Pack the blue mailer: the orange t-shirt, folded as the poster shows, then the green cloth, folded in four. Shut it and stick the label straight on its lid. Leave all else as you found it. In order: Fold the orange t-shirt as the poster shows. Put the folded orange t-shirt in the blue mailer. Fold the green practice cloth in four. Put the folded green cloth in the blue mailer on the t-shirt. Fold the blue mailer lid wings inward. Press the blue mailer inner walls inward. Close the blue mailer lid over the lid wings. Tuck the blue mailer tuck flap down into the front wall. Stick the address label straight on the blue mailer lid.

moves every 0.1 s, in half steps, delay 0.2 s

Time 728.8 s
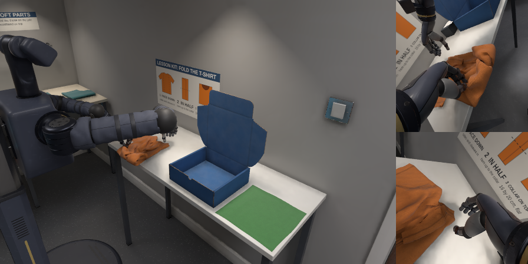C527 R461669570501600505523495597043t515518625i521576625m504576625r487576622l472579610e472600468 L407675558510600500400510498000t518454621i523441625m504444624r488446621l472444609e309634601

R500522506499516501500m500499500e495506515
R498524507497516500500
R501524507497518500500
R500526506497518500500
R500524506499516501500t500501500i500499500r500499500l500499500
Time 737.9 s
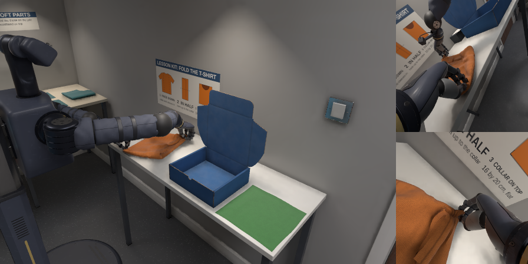C527 R487678585509599511558486580000t515549620i525561626m504550622r487552622l472553610e466610482 L407677554528596502404528492000t518453621i523441625m504444624r488446621l472444609e302643596

R515502508504504499500e495496510 L500500497500500497500
R511500506e497498508
R506498503 L499500499499500499500e499496501
Le499494501
hold
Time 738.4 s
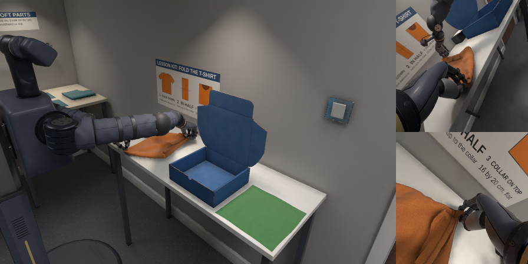C527 R490678586510599513559484579000t515549620i525561626m504550622r487552622l472553610e465611484 L407677553530595503405531492000t518453621i523441625m504444624r488446621l472444609e302643596

hold
hold
R503500503 L500500506
R506498503501500499500 L502500511500502500500
R506500503 L502500517
R508502503 L502502520500502500500
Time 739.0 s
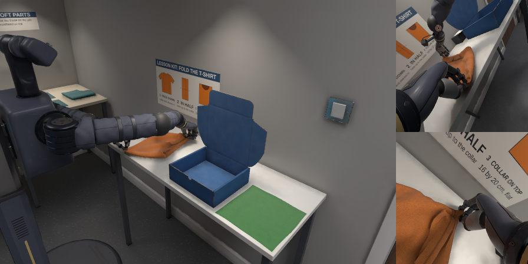C527 R491678587510599513559483579000t515549620i525561626m504550622r487552622l472553610e465611484 L407677554531595502405531492000t518453621i523441625m504445624r488446621l472444609e301642596

R510502505500502500500t504521488 L502502520500504500500
R511502503 L502500520500504500500
R511502503500502500500i495478491 L503500524500504500500
R511502503 L503500524500504500500
R510502505500502500500 L502502523500504500500
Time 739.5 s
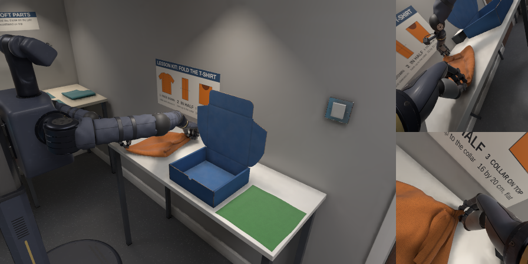C527 R494679588511599513560483578000t515550620i526560626m504550622r487552622l472553610e464612486 L408678560531595501405531495000t518453621i523441625m504445624r488446621l472444609e298638597

R510504505 L503502524500504500500
R510504505 L502500523500504500500
R511502503501502499500 L502498520
R508502503 L502498517500502500500
R506502503i493480492 L501500513
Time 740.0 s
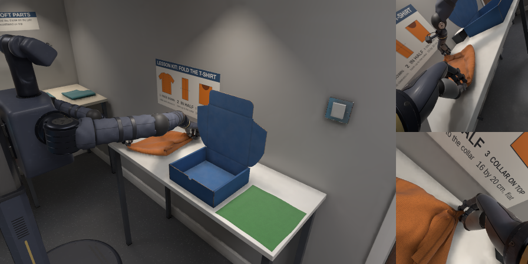C527 R497679589511598514561483577000t515550620i527559626m504550622r487552622l472553610e462613487 L408678566530595500405530498000t518453621i523441625m504445624r488446621l472444609e297635599

R503502500t502513494i494483494m500499501r500501500l500502500 L501502507500502500500
Rt501497501i495492497m500505502r500505500l500505500
R501502499t501486504i497498499m500509503r500508500
R501502501t501484504m500510503l500505499
Rt501485504i498499499m500506502l500505500
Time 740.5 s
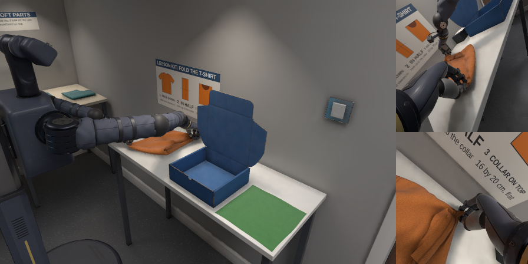C527 R497680589511598514562482577000t514545621i522560626m504553623r487556622l472557610e462614488 L408678568531595500405531500000t518453621i523441625m504445624r488446621l472444609e296633599

Rt500489502i499503500m500505501r500504500l500507500
Rt500496500i500503500m500503500
hold
Rt500502500
Rt500498500i500504500m500504500r500504500l500504500
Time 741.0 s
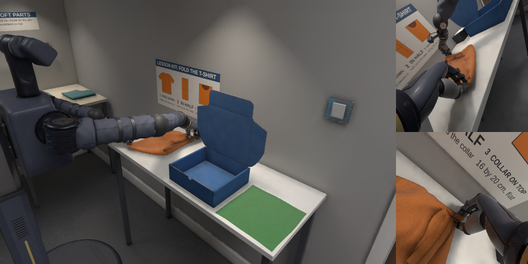C527 R498680590511598514562482577016t515530624i521562625m504562625r487562622l472565609e462614488 L409678568531595500405531500000t518453621i523441625m504445624r488446621l472444609e296633599

R503500500l500503500
R504500502t500497500l500503500
R504498504t500496500i500504500m500504500r500504500l500504500
R505496506
R510494508t500495500i500505500m500505500r500505500l500505500
R510490508t500497500i500503500m500502500r500503500l500503500
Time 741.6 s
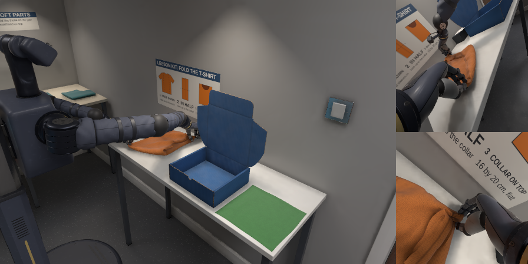C527 R499680590511598514561482577025t515527625i521567625m504567625r487568622l472570609e461614489 L409678568531595500405531500000t518453621i523441625m504445624r488446621l472444609e296633599

R506480503t500496500i500504500m500503500r500504500l500503500
R501468499503496497500t500497500m500503500l500503500
R499456493t500497500i500503500
R496450490503496497500e518466478
R492458488501496499500i500501500
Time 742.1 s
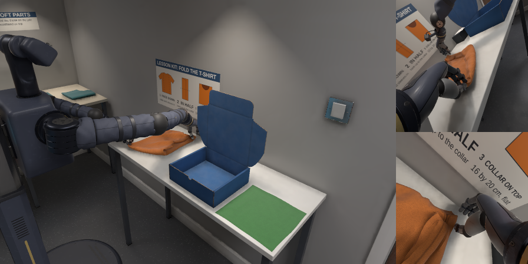C527 R500674591512598515560481578035t515522625i521572625m504572625r487573622l472575609e462611488 L409678568531595500405531500000t518453621i523441625m504445624r488446621l472444609e296633599

R487470485499496501500t500499500r500501500l500501500
R483474481497496503500
R481470474496494504500t500499500m500501500
R477470469496494504500
R475472466496494504500
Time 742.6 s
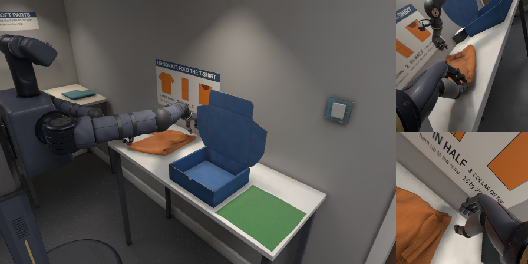C527 R497664587511598515557481580038t515520625i521574625m504573625r487574622l472576609e467604481 L409678568531595500405531500000t518453621i523441625m504445624r488446621l472444609e296633599

R473480465493492504500
R471488462493492504500e513480464
R471492459496492504500e513480461
R470494457496490504500
R470496457494490503500
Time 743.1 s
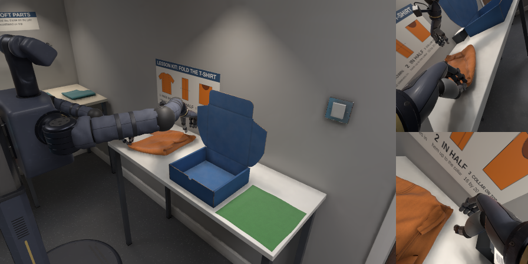C527 R489659577507599511552487584039t515520625i521574625m504574626r487574622l472576609e471598470 L409678568531595500405531500000t518453621i523441625m504445624r488446621l472444609e296633599

R471496459494490503500 L500498500
R474498462497492503500
R473498465497492503500
R477498469497494503500
R483500475497496503500
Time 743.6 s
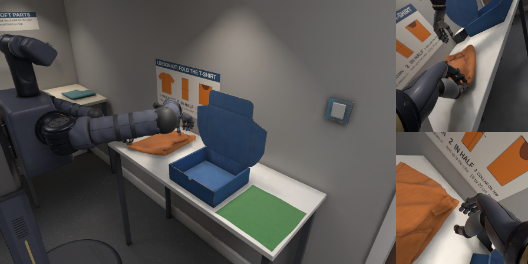C527 R481658565505600508545491589039t515520625i521574625m504574626r487574622l472576609e474597460 L408678568531595500405531500000t518453621i523441625m504445624r488446621l472444609e296633599

R489500485e501490489
R497500494
R500500500
hold
hold
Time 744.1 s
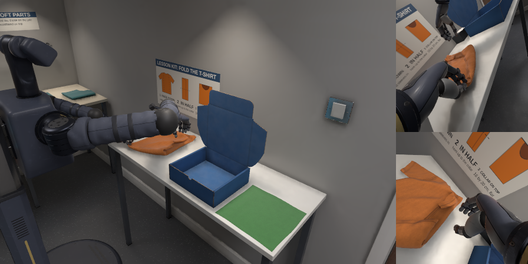C527 R478658561503600506542493590039t515520625i521574625m504574626r487574622l472576609e474596457 L408678568530595500405530500000t518453621i523441625m504445624r488446621l472444609e296634599

R493504501500502500500
R484508503499506501500
R480512505497510500500
R478514506497512500500
R477518507499512501500
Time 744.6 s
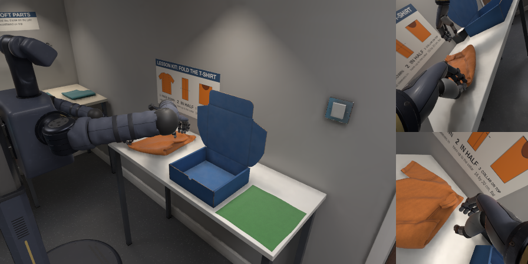C527 R476659561503600505545494589039t515520625i521574625m504574626r487574622l472576609e474596459 L409678568530595500405530500000t518453621i523441625m504445624r488446621l472444609e296634599

R477522507499514501500
R478526506497516503500
R480528505497516503500
R484528503496514501500
R486532502496512501500
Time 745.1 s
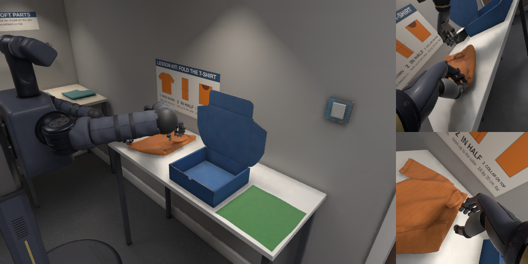C527 R470665563502600503557497582039t515520625i521574625m504574626r487574622l472576609e473599465 L409678568530595500405530500000t518453621i523441625m504445624r488446621l472444609e296634599

R490532501499512501500
R493532501500508500500
R496532501499506501500e497512511
R496532501499506501500e496510514
R497528500500506500500
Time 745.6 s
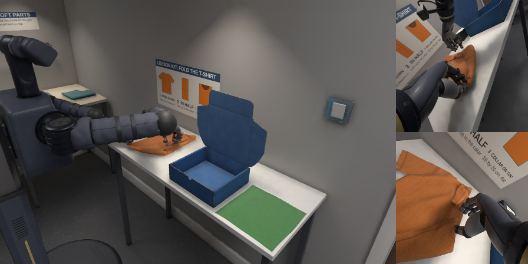C527 R467674563501600501565499576039t515520625i521574625m504574626r487574622l472576609e471603469 L409678568531595500405531500000t518453621i523441625m504445624r488446621l472444609e296634599

R499524499500504500500
hold
R500504500
Rt500501500m500499500r500497500l500497500
Rt501506499i500497499m500498499r500494500l500494500
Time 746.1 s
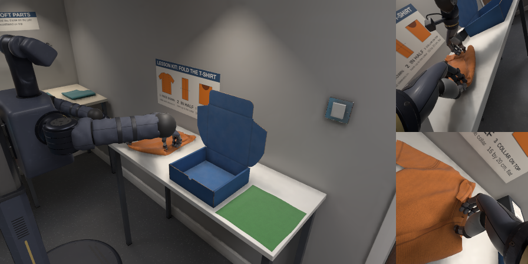C527 R466680564500600500568500573039t515520625i521574625m504574626r487574622l472576609e471606471 L409678568531595500405531500000t518453621i523441625m504445624r488446621l472444609e296633599

Rt501512498i500495499m500497499
Rt501514497i500493499m500496499
Rt501514497i500493499m500496499r500498500l500498500
Rt502517495i500490498m500494499r500498500l500497500
Rt499494502i500502501m500501501l500498500
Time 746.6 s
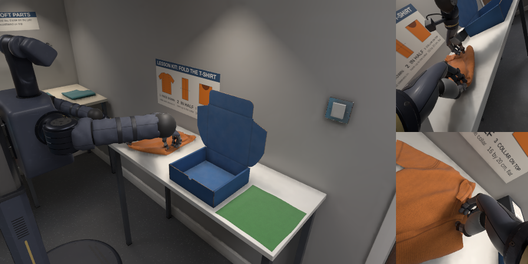C527 R466680564500600500568500573020t516533622i521567624m504570624r487568622l472570609e471606471 L409678568531595500405531500000t518453621i523441625m504445624r488446621l472444609e296633599

Rt499497502i500501501m500499501r500497500l500497500
Rt499499501i500499500m500498500r500496500l500497500
Rt500493502i500501501m500498501r500501500l500501500
Rt500494502i500500501m500497501r500500499l501500500
Rt500497501i500502501m500501500r500498500l501498500
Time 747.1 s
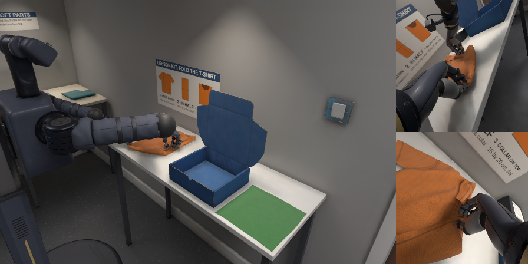C527 R466680564500600500568500573014t516536622i521564624m504567625r487564622l472567609e471606471 L408678568531595500405531500000t518453621i523441625m504445624r488446621l472444609e296633599

Rt500510498i500496499m500498499r500496500l500496500
Rt502522493i500489497m500495498l500496500
Rt503527488i499486495m500492497r500498500
Rt499492502i500501501m500498500r500501500l500501500
Rt499493503i500502501m500502501r500497500l500498500
